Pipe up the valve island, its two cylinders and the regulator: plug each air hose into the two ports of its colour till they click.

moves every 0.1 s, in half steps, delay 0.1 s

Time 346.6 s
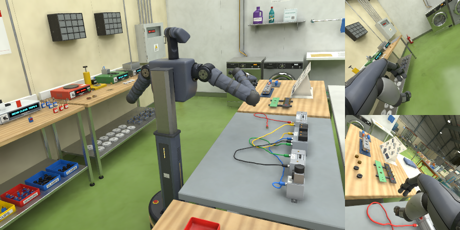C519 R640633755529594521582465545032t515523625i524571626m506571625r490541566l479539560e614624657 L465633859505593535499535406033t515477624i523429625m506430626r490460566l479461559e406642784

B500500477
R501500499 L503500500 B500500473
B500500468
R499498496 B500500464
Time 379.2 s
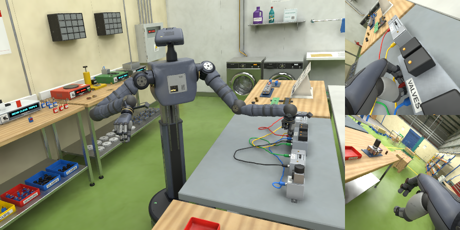C519 R432633555497594465481465408032t515523625i524571626m506571625r490541566l479539560e376624639 L666680633498600502462501408009t512463624i522439625m506439625r490457556l478458551e593638658

L500500500499500496500t499500500i500501500m500501500
L491502503489504483500t499502500i500499500m500499500
R503500497 L486504508479506465500t500503500i500497500m500498500
L477506513469508449500t500504500i500497500m500497500
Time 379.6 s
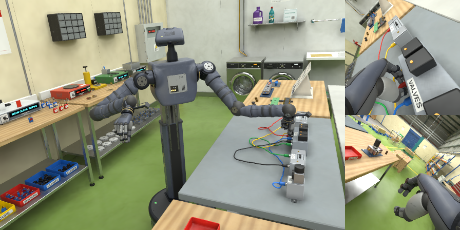C519 R432634554497594465480465408032t515523625i524571626m506571625r490541566l479539560e376624639 L665680633504600499461500408013t512465624i522437626m507437625r490457556l478458551e590642660

L473508515464510441500i500497500m500497500
L475508515463510436500m500497500e425576616
L480508513464510435500i500500499e457558641
L480510513467510435500i500501500e479536648
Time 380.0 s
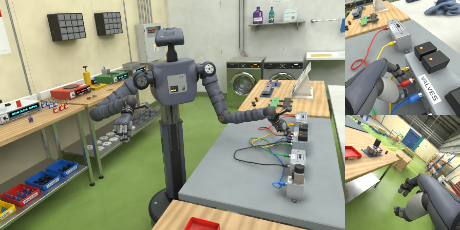C519 R432634554497594465480465408032t515523625i524571626m506571625r490541566l479539560e376624639 L662680634543587473454495411020t512469624i522433626m507434625r490457556l478458551e573659678

L480514513467508435500t501502500i500501500r500501502l500501501e491516634
L477516513467506435500t502503500m499500500l500500503e484506606
L475518515468506439500i501501500r500502506l501502505e475504570
L481514509480504464500l501503504e482504536
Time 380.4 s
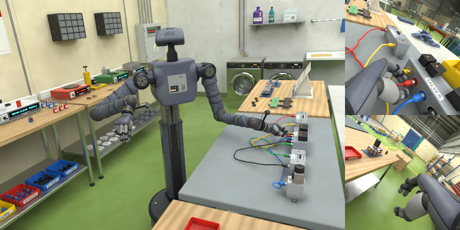C519 R432633554497594465481465408032t515523625i524571626m506571625r490541566l479539560e376624639 L660681636574548453447499415021t513470624i522434626m507435625r490457557l478458552e570664705

L491510505493502487500t501501501i501500500m498499501r500503506l501502504
Lr500502507l500501504
L501504501500498500500t501500500r500501507
Lr500499506
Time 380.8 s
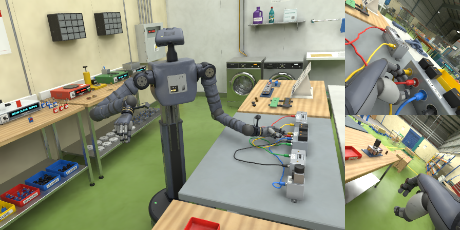C519 R432634554497594465481465408032t515523625i524571626m506571625r490541566l479539560e376624639 L657681637579531447444501417022t514472625i524435626m506435625r490461564l479461558e568665710

hold
L501504504t500495500i500505500m500504500r500499500
L505504509m501505500r500499497
L508504512500498503500i500506500m501505500
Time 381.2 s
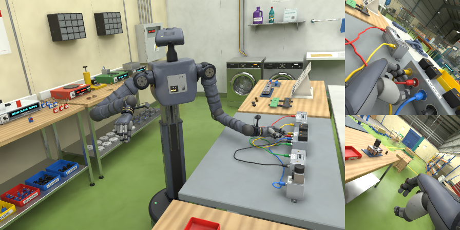C519 R432634554497594465481465408032t515523625i524571626m506571625r490541566l479539560e376624639 L657681637579530447445501417020t515471624i524436626m506435626r490460570l478461559e568665710

L508504509t500496500i500506500m500506500r500500498
Lt500496500i500506500m500505500
L506502500t500496500i500506500m500505500
L507502499t500496500i500506500m500506500
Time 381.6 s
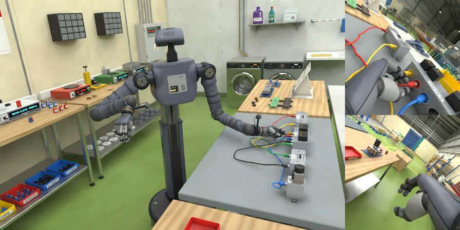C519 R432634554497594465481465408032t515523625i524571626m506571625r490541566l479539560e376624639 L658682638580531448445500416007t515465624i524443626m506443626r490460566l478461559e568665711

L509502497t500495500i500506499m500506499
L509500495t500495500i500507499m500506500
R500500500 L512498492t501494500m500502500
L515496489t503476490i496511496m498513493r500500498l501500499
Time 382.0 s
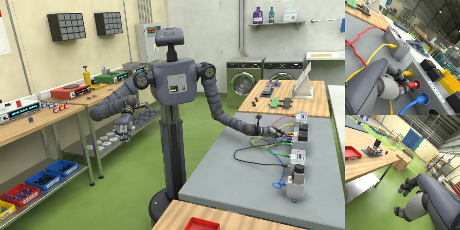C519 R432633555497594465481465408032t515523625i524571626m506571625r490541566l479539560e376624639 L659682638580531448446500416000t514462625i524451625m507447626r490460566l478461559e568665710

L519496488t508455472i492521489m497524484r500500497l501500497
L523496487t513444453i489529482m496532476r500500497
L520498487499502499500i491527482r500500497l501500497
Lt513449458i492522485m497530479r500500497
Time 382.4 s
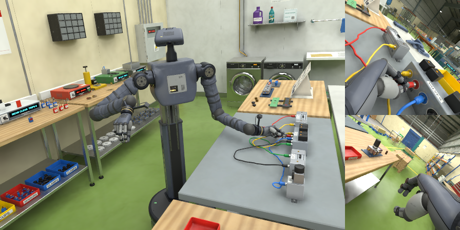C519 R431633555497594465480465408032t515523625i524571626m506571625r490541566l479539560e376624639 L659681637579532448445500416000t512457623i522458623m505448625r490460564l479461557e569665709

L520496492t512452463i493519487m497529481r500500497l501499498
R507500499 L521496494t510455468i494516489m498527483r500500497l500500498
L521496494t509458473i494515491m498525485l500500498
Lt508462478i495513493m498523487r500499498l500499498
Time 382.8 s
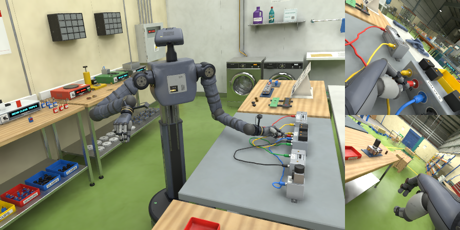C519 R431633555497594465480465408032t515523625i524571626m506571625r490541566l479539560e376624639 L659681637579532448445499416000t512456623i521459622m506448625r490460560l479460555e569665709

Lt507466482i496511494m499521489l500499499
Lt506470485i497509495m499518490r499498499l500499500
Lt506475489i498506497m499515492r499499500
L520496489t505480492i499504498m500513494r500500501l500500501
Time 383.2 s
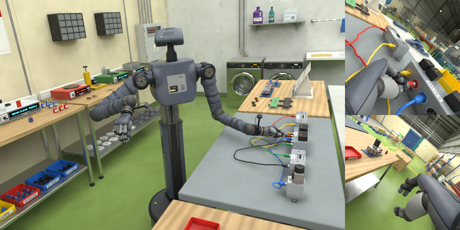C519 R432634555497594465480465408032t515523625i524571626m506571625r490541566l479539560e376624639 L659681637579532448445499416000t512457623i521458622m505448626r490459559l478460553e569665709

L522494485t504486495i500503499m500510496r500500502l501500502
L529492481t503490497i501501500m499508497r500500502l501501502
L536490480t502490497m498509496r500500502
R506500497 L540492479t503488496i499502499m499510496
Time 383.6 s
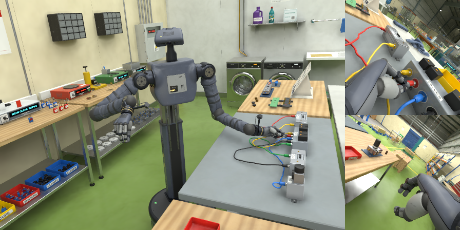C519 R432634555497594465480465408032t515523625i524571626m506571625r490541566l479539560e376624639 L659681637579532448445499416000t513457623i522457623m506447626r490459560l479460555e569665708

L545494477t504487496m500510496l500500501
L540498482i499503499
R510498496 L540494487t503493498i500499500m500507497r500500501
R510498496
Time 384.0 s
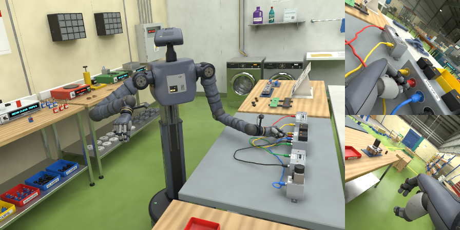C519 R431634555497594465480465408032t515523625i524571626m506571625r490541566l479539560e376624639 L661681635579533448445499416000t510458624i521460622m506451625r490459562l478460556e570664706

L530490491t506490497i502496502m500504498
Lt506487496
Lt506486496i502496502m500504499
R507500499 Lt506485495m500505498
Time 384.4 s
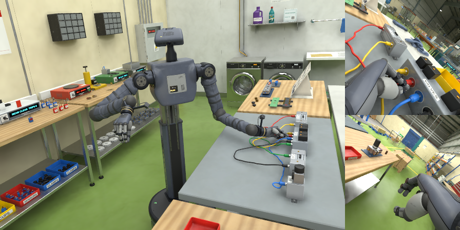C519 R431633555497594465480465408032t515523625i524571626m506571625r490541566l479539560e376624639 L662682634579532448445499416000t510460624i521462621m506452624r490459562l478460556e571664706

L520490495t506484495i501497502m500506498
L510490499t506483494i501497501m500506497
L501490504t506482494i500499501m500507497
L491492508t506482493m499509495
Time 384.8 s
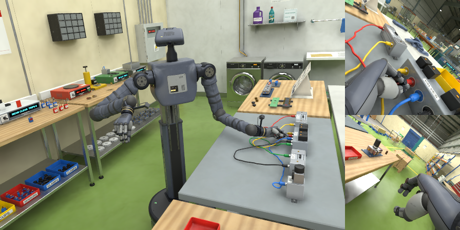C519 R432634554497594465480465408032t515523625i524571626m506571625r490541566l479539560e376624639 L661682634579532448445499417000t511459624i521460621m506450625r490459562l478460556e570664706

L487492509t506481493i499501500r500500499
L488494508i499503499m499511494
L491498505t506481492i499505498l500500499
Lt506480491m500512493
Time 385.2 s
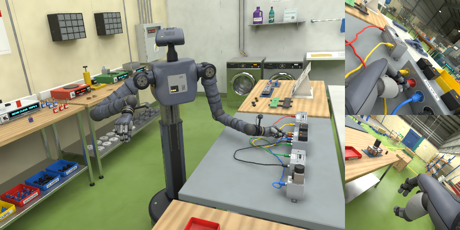C519 R432633554497594465481465408032t515523625i524571626m506571625r490541566l479539560e376624639 L660681635579531447445500417000t512456624i522457623m505449626r490459562l479460556e568665708

L493498501t505479491i498506497m499513493
Lt505478490m499514492
hold
R496500501 Lt504483493m498509494r500500499
Lt500515500m498487499
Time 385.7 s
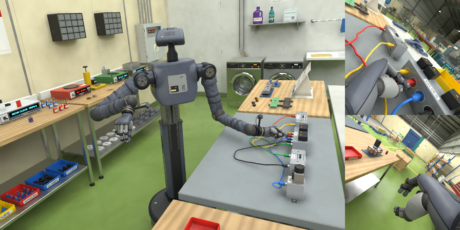C519 R433633554497594465481465408032t515523625i524571626m506571625r490541566l479539560e376624639 L660681635579531447445500417000t512456623i523459622m506449627r490459561l478460555e568665708

Li497505497
Lt501514501m498487500
R501498501 L498500507500498500500m499492500
hold
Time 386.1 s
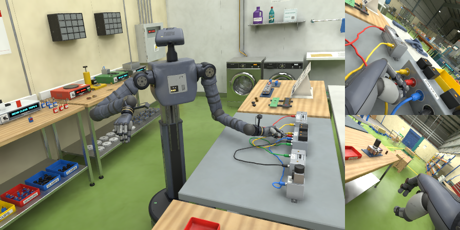C519 R432634554497594465480465408032t515523625i524571626m506571625r490541566l479539560e376624639 L659680635579531447445500417000t508466622i519465619m504438625r490459561l478460555e568665708

hold
R500500500
hold
Lt504503501
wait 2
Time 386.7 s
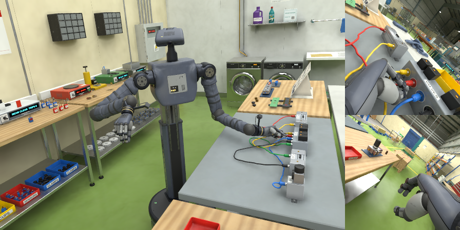C519 R432634554497594465481465408032t515523625i524571626m506571625r490541566l479539560e376624639 L659681636579531448445500416003t508469623i519465619m504437624r490459561l478460555e568665708

L501498504505498514500t507503501i504485505m503499501r500500503l500500502e506498497
L501496504513498529500t507508501i506468507m503492501r500501504l501500503
L501490504520498542500t505507501m503490501l500500502
L500484503524500546500i502478502m502489501r500500505l500500502
